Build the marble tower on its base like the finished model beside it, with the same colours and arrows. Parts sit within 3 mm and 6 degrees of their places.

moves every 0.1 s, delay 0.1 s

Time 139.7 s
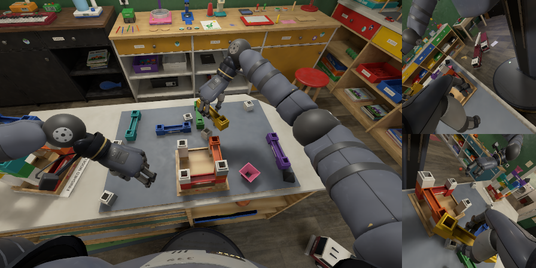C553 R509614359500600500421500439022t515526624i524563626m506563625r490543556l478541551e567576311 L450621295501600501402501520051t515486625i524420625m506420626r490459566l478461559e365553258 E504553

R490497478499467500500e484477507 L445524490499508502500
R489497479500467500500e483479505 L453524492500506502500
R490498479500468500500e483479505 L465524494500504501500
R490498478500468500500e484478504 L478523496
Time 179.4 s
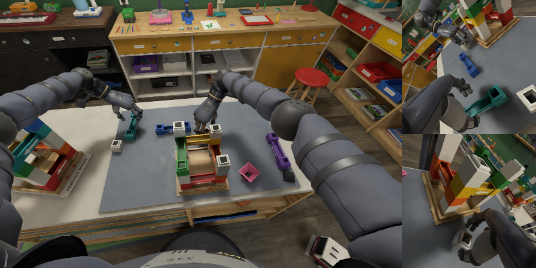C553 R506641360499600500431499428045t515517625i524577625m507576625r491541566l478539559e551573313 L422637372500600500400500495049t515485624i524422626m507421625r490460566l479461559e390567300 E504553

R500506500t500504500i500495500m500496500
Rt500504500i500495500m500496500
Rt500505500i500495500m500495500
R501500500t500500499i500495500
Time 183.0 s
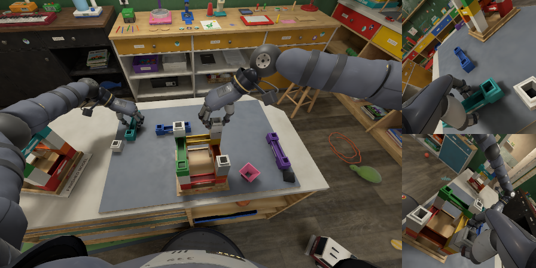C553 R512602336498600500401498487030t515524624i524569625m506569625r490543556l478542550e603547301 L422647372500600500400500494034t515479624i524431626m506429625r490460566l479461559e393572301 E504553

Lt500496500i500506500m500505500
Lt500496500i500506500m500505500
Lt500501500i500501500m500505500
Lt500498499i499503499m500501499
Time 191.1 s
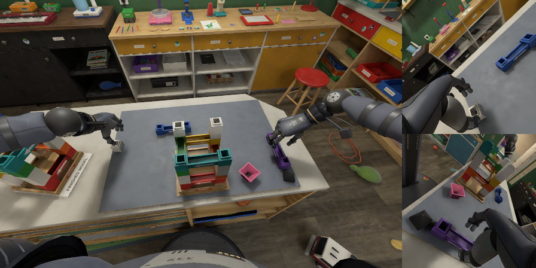C553 R579636340500600500401500489048t515515624i524578625m506578625r490540566l479539560e627563276 L417630343500600500499500400051t515486624i524420626m506420625r490460566l479461559e366553262 E504553

L493515501
hold
hold
hold
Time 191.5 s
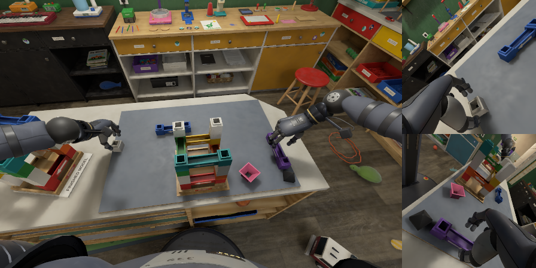C553 R579637340500600500401500489048t515515624i524578625m506578625r490540566l479539560e627563276 L413637342500600500498500400051t515486624i524420626m506420625r490460566l479461559e365554261 E504553

hold
L500500500
L500506500t500495500i500505500m500505500
L500517500
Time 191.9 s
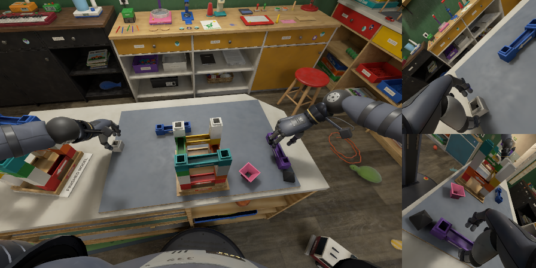C553 R579637340500600500401500489048t515515624i524578625m506578625r490540566l479539560e627563276 L413637343500600500498500400051t515486624i524420626m506420625r490460566l479461559e365554261 E504553

L500521500t500495500i500505500
L500517500t500496500i500506500m500505500
L500510500t500496500i500506500
Lt500496500i500506500m500504500
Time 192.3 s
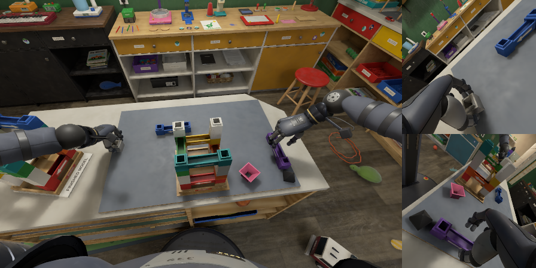C553 R579637340500600500401500489048t515515624i524578625m506578625r490540566l479539560e627563276 L413645343500600500498500400038t515480625i524428626m506427625r490460566l479461559e366556265 E504553

Lt500496500i500507500m500504500
Lt500501500i499501500m500504501
Lt500499499i499503499m501500500
Lt501489498i499506499m500503499r500500499
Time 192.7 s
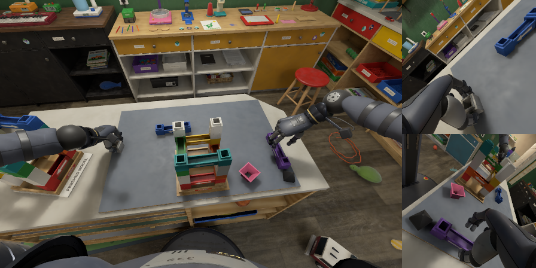C553 R579637340500600500401500489048t515515624i524578625m506578625r490540566l479539560e627563276 L413645343500600500499500400034t515480625i524431626m506431626r490460566l479461559e367556265 E504553

Lt502478495i499510497m500506497r500500497l500500497
Lt502473493i499513496m499511496
Lt502475493i498514496r500500497
Lm500511496r500500497l501499498
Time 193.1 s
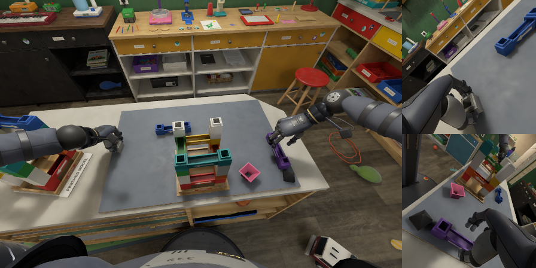C553 R579637340500600500401500489048t515515624i524578625m506578625r490540566l479539560e627563276 L413645343500600500498500400031t515477624i524432626m506431625r490460563l479461557e367556265 E504553

Lt503475493l501499498
L500491500r500500497l501499498
L500475500r500500497l500500498
L504460499
L509450499500499500500m499511496r500499497l500500498
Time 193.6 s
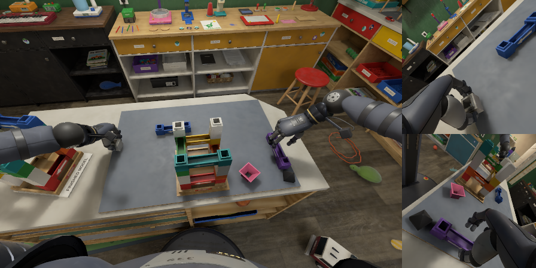C553 R579637340500600500401500489048t515515624i524578625m506578625r490540566l479539560e627563276 L413640343500600500499500400031t514477624i524432626m507431625r490460560l479460554e366555263 E504553

L517447498500498500500e498491495
L527450496500497500500e502489506
Re500498500 L537457494500496500500r500499499l500499499e505488518
L545464493500496500500e511486530
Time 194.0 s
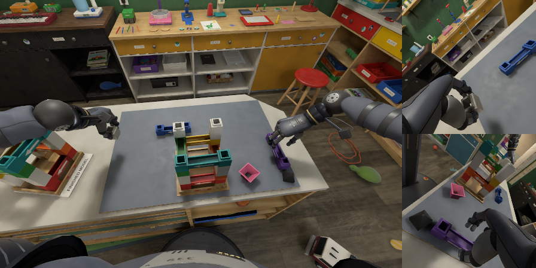C553 R579637340500600500401500489048t515515624i524578625m506578625r490540566l479539560e627564276 L420619342500600500501500400031t514477624i524432626m506431625r490459557l479460552e365552260 E504553

L549469493500496500500
L551473493500495500500r499499499
L552475493500495500500
L552475493500496500500e533474547
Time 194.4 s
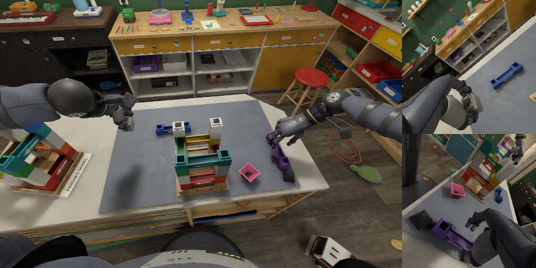C553 R579637340500600500401500489048t515515624i524578625m506578625r490540566l479539560e627563276 L441604339500600501509501400031t514477624i524432626m506431625r490458556l478459551e371544276 E504553

L553475492499496499500e539472545
L553474492500496499500e544474542
L550477492500496500500e546476537
L546482493500497500500e545479530
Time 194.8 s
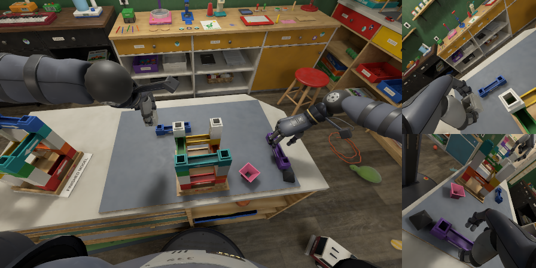C553 R579637340500600500401500489048t515515624i524578625m506578625r490540566l479539560e627563276 L465592335501600501515501401031t514477624i524432626m506431625r490458556l478458551e388533296 E504553

L538491494
L526503496
L514507498
L505505499
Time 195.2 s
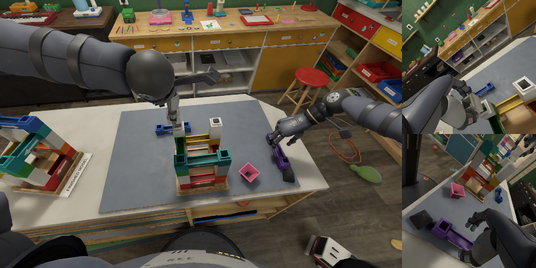C553 R579637340500600500401500489048t515515624i524578625m506578625r490540566l479539560e626563276 L481588333500600501518501402031t514477624i524432626m506431625r490458556l478458551e405527307 E504553

hold
hold
L500499500
hold
hold
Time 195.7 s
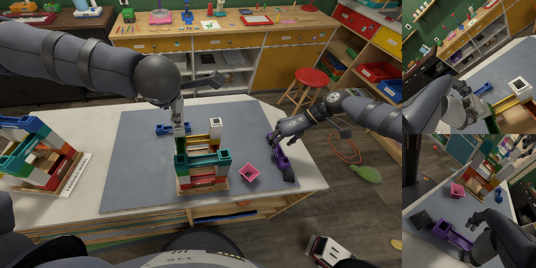C553 R579637340500600500401500489048t515515624i524578625m506578625r490540566l479539560e627563276 L483590333501600501518501402031t514477624i524432626m506431625r490458556l478458551e407528308 E504553

hold
L500499500
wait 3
L499505499499499500500
L499509499499499499500
L500510499
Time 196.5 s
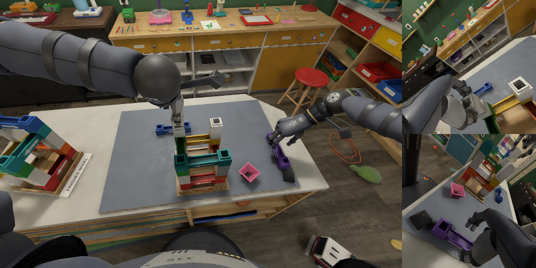C553 R579637340500600500401500489048t515515624i524578625m506578625r490540566l479539560e627563276 L483590333501600500518500402031t514477624i524432626m506431625r490458556l478458551e407528309 E504553

L500509499
L500508499
L500507500
hold
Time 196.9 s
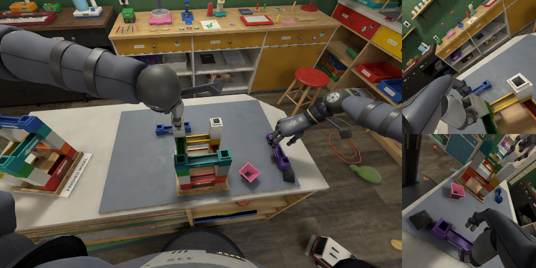C553 R579637340500600500401500489048t515515624i524578625m506578625r490540566l479539560e627563276 L483594332502600500519500402031t514477624i524432626m506431625r490458556l478458551e407531309 E504553

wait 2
Lt502481495i499511497m500508497r500499500
L499501500t501493499i500504499m500503499
Lt500501500i500499500m500499500r500501500
L500500500t500502500i500498500m500498500r500501500
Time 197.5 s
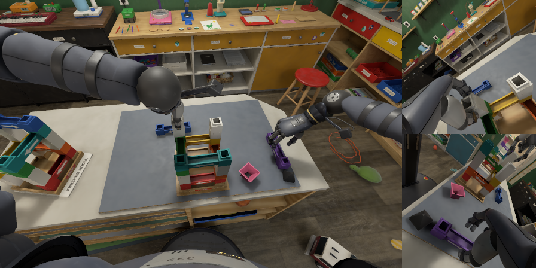C553 R579637340500600500401500489048t515515624i524578625m506578625r490540566l479539560e627563276 L483595333502600500519500402033t515479624i524432626m506430625r490458556l478458551e407531310 E504553

Lt500503500i500497500m500497500
L500497500t500504500i500496500m500496500
L500489499t500506500i500491500m500493500r500501504l500501501
L500479500t500504500l500502505e499487495
L502469506500504501500i500495500r500501507l500501504e496482492
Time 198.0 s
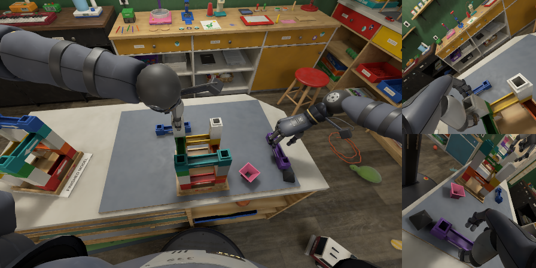C553 R579637340500600500401500489048t515515624i524578625m506578625r490540566l479539560e627563276 L483593332502600500519500402042t514483624i524426626m506426625r490459557l478459552e407530309 E504553

L505465512500511501500e494486491
L508478519500521501500t501500500r500500504l501500502e490498493
L509495525500529502500r500500502e488509496
L509506526500533502500r500500502l500500502e488515498
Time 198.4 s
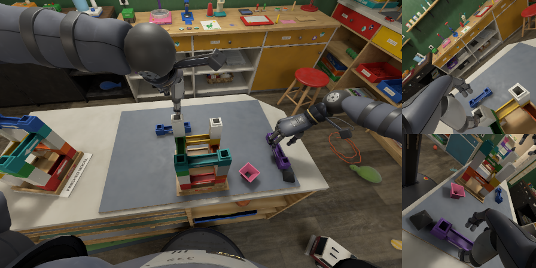C553 R579637340500600500401500489048t515515624i524578625m506578625r490540566l479539560e626563277 L485580338500600500501500400048t514485624i524421626m506422625r490460564l478460556e404525306 E504553

L508510524501534502500l500500502e489517499
L507513521502534502500e489518499
L505515519502533501500e492519500
L502518518501533501500l500500501e492519500
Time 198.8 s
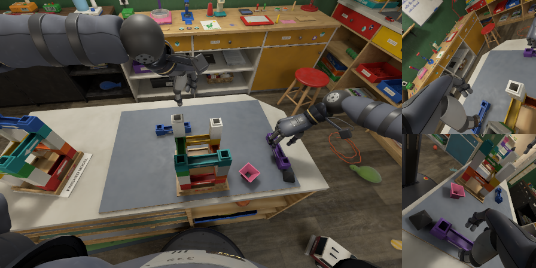C553 R579637340500600500401500489048t515515624i524578625m506578625r490540566l479539560e627563276 L488584348496600501452500412048t515485624i524421626m506422625r490460566l478460558e400532305 E504553

L498520517502534501500
L496522515502534501500
L494522513502534501500l501501501
L492521511503534501500
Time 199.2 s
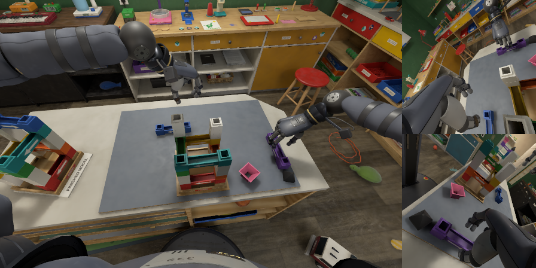C553 R579637340500600500401500489048t515515624i524578625m506578625r490540566l479539560e627563276 L488592356496600505415499447048t515485624i524421626m506422625r490460566l478460559e397541306 E504553

L490522510503534500500
L488522508503534500500
L487522506503534500500
L487522505503534500500e512519507
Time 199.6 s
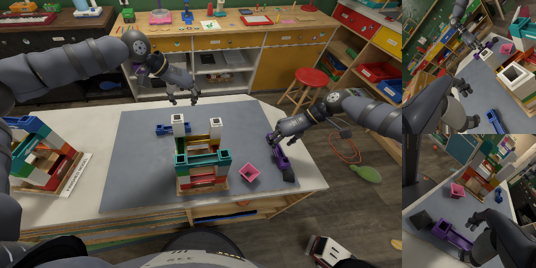C553 R579637340500600500401500489048t515515624i524578625m506578625r490540566l479539560e627563276 L484602360500600510400500495048t515485624i524421626m506422625r490460566l479461560e399552308 E504553

L487522505503534500500e515515508
L486521505503534499500e518512510
L486521505502534499500
L486521505502534499500
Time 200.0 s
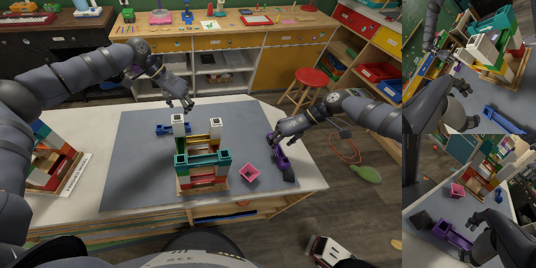C553 R579637340500600500401500489048t515515624i524578625m506578625r490540566l479539560e627563276 L478611363507599512411500546048t515485624i524421626m506422625r490460566l479461560e405559311 E504553

L486522504502534499500
L487522504502534498500
L487522505502534498500e533505510
L487524506502531499500
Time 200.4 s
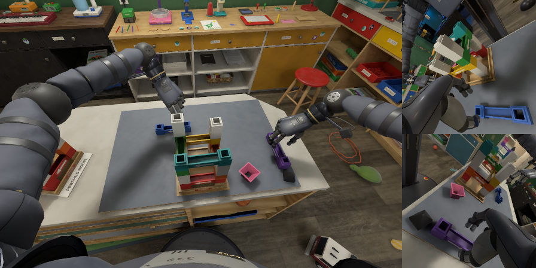C553 R579636340500600500401500489048t515515624i524578625m506578625r490540566l479539560e627563276 L472621364516598509445501584048t515485624i524421626m506422625r490460566l479461560e417565316 E504553

L487526505501527499500
L489527503501519500500
L492525503501511500500
L495515502
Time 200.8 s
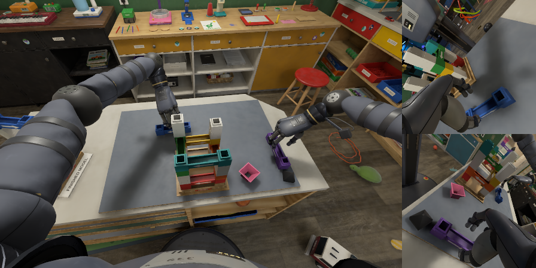C553 R579637340500600500401500489048t515515624i524578625m506578625r490540566l479539560e627563276 L467632366521598503482501598048t515485624i524421626m506422625r490460566l479461560e430569319 E504553

hold
L500500500
hold
hold
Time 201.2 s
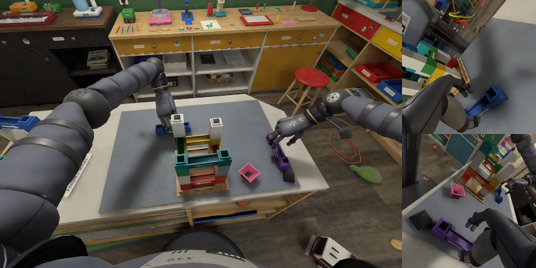C553 R579637340500600500401500489048t515515624i524578625m506578625r490540566l479539560e627563276 L466636366521598503486500599048t515485624i524421626m506422625r490460566l479461560e433571319 E504553

hold
L504514501t500495500i500506500m500504501
L507527502
L507526501500501500500t500495500i500506500m500505500
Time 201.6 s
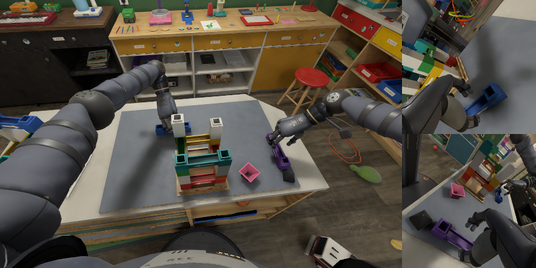C553 R579637340500600500401500489048t515515624i524578625m506578625r490540566l479539560e627563276 L467641367521598503486500599044t515483624i524424626m506424625r490460566l479461560e436572319 E504553

L504516501t500496500i500506500m500506500
L501508500t500496500i500506500m500506500
L500502500t500496500i500507500m500505500
Lt500496500i500507500m500506500
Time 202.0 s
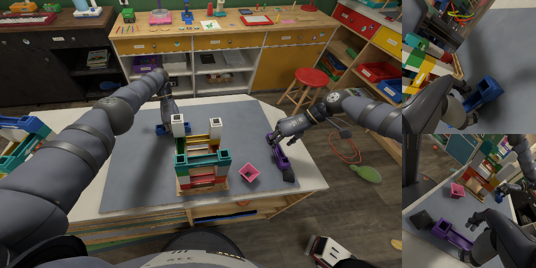C553 R579637340500600500401500489048t515515624i524578625m506578625r490540566l479539560e627563276 L468647367521598503487500599032t515478624i524432626m506431626r490460566l479461560e446576319 E504553

Lt500496500i500507500m500506500
Lt500495500i500502500m500506500
Lt499500500m500503500
Lt500490498i499507498m500504498r500500499l500500499
Lt501481494i498512496m500508496r500500497l500500497
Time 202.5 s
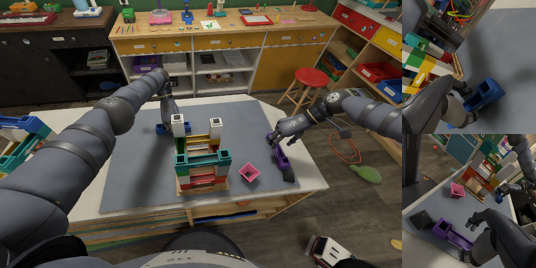C553 R579637340500600500401500489048t515515624i524578625m506578625r490540566l479539560e627563276 L469647367521598503487500599026t515476625i524436626m506436626r490460566l479461560e447576319 E504553

Lt503473491i498515495m499511494l501500497
Li498513495m499511495r500500497
Lt503474492i497514495m499512495r500500497l501499497
hold
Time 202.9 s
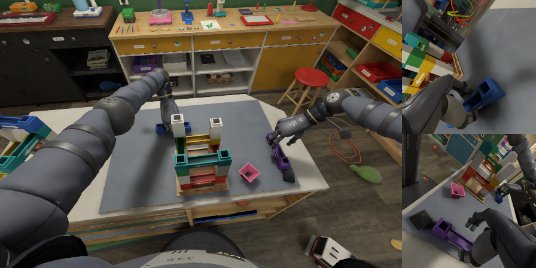C553 R579637340500600500401500489048t515515624i524578625m506578625r490540566l479539560e627563276 L469647367521598503487500599022t515475624i525438626m506437625r490460563l479461557e447576319 E504553

Lr500500497l500500498
Lr500499497l500500498
L500497500
L500482500r500499498l500499498
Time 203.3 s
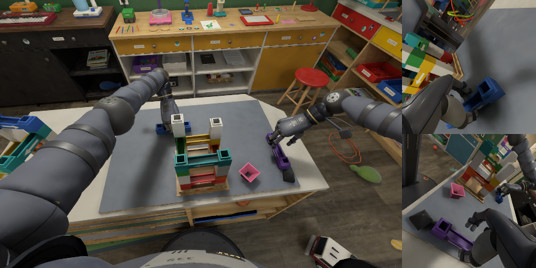C553 R579637340500600500401500489048t515515624i524578625m506578625r490540566l479539560e627563276 L469647367521598503487500599022t515475624i523438626m506437625r490460559l479460554e447576319 E504553

L500464500500499500500
L499450500500496500500r500499498l500499498e462473502
L499442499500492500500e463470500
L500440499500485500500e464473498
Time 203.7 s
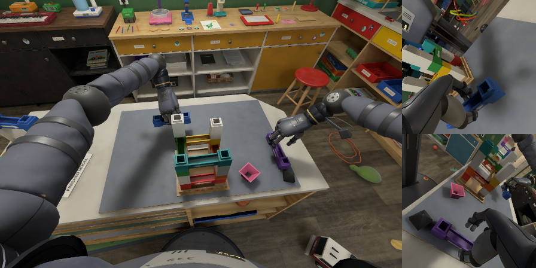C553 R579637340500600500401500489048t515515624i524578625m506578625r490540566l479539560e627563276 L469630367520598504483499598022t515475624i523438626m506437625r490459557l479459552e434569320 E504553

L501442499500478499500r499499499l500499499e463476495
L501444498499474499500e464478491
L503445495499474500500e467479489
L510449489500474500500e468480488
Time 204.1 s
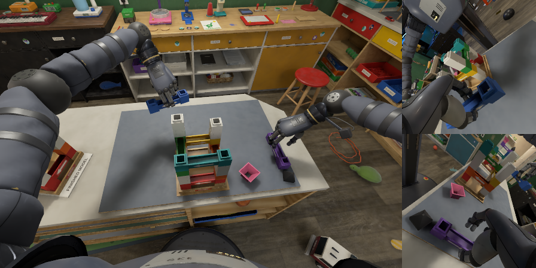C553 R579637340500600500401500489048t515515624i524578625m506578625r490540566l479539560e627564276 L469604367518598511451500587022t515475624i523438626m506437625r490458556l478458551e418558317 E504553

L518454482500473500500e470482487
L526462474499473499500e472484486
Re501501499 L532472467499473499500e475487487
L536482463500473499500e481489488
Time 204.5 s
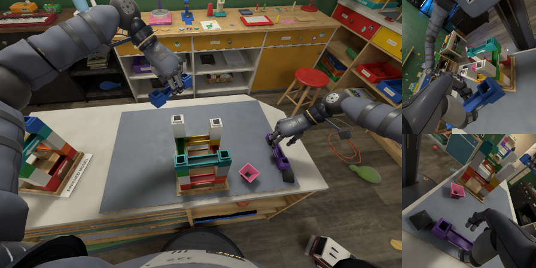C553 R579638340500600500401500489048t515515624i524578625m506578625r490540566l479539560e626564276 L478586358512598517420500560022t515475624i523438626m506437625r490458556l478458551e404550311 E504553

L539490461500474500500e488487491
L540493461500474500500e496481495
L540495461499473499500e502478498
L539497461499474499500e509474501
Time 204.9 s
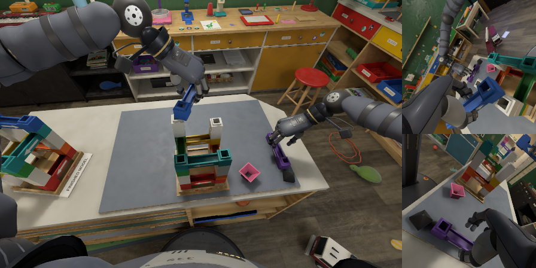C553 R579637340500600500401500489048t515515624i524578625m506578625r490540566l479539560e627563276 L495580341504598520403499524022t515475624i523438626m506437625r490458556l478458551e399542307 E504553

L538500462500475499500
L536508465500479500500
L532517470499484500500
L521524480499490499500
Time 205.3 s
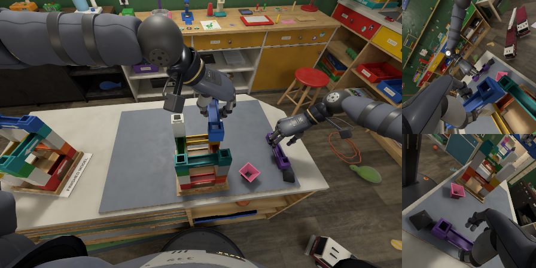C553 R579637340500600500401500489048t515515624i524578625m506578625r490540566l479539560e627563276 L511582325497598521400499490022t515475624i523438626m506437625r490458556l478458551e407531310 E504553

L509526491
L501518497
L499506499500499500500
hold
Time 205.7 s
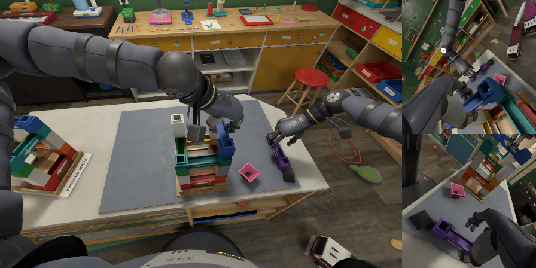C553 R579637340500600500401500489048t515515624i524578625m506578625r490540566l479539560e627563276 L515591321497598520401500484022t515475624i523438626m506437625r490458556l478458551e413532313 E504553

L501499499500500500500
hold
L499500501
R499506500t500505500i500495500m500496500 L499502501
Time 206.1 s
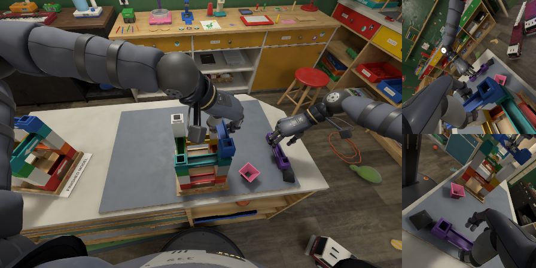C553 R579637340500600500401500489048t515515624i524578625m506578625r490540566l479539560e627563276 L515591321497598520401500484022t515475624i523438626m506437625r490458556l478458551e413532313 E504553

R500519499501501500500 L499505500e500500500
R500525499i500495500m500496500 L500508500499501500500e500503501
R500520500t500504500i500495500m500496500 L501508500e500503501
R500512500t500504500i500495500m500496500 L500508500
